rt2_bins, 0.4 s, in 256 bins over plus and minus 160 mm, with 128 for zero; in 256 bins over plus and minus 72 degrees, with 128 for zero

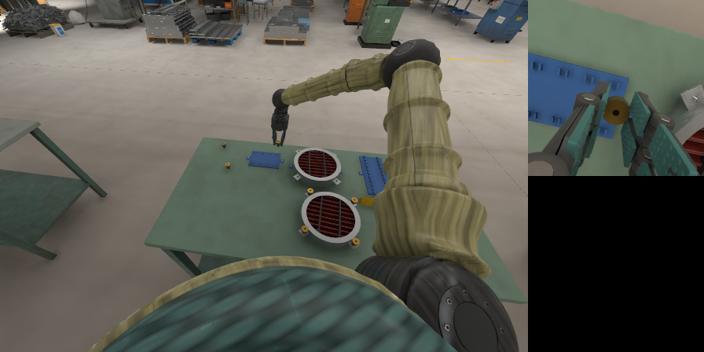R 841 -444 114, 1 0 -100, -58 -82 -1, 24. Base. Camera 121 -33 778, 60 -27 -76, -41 -91 0

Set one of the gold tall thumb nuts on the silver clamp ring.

0 100 64 126 129 128 162 255 128 128 128
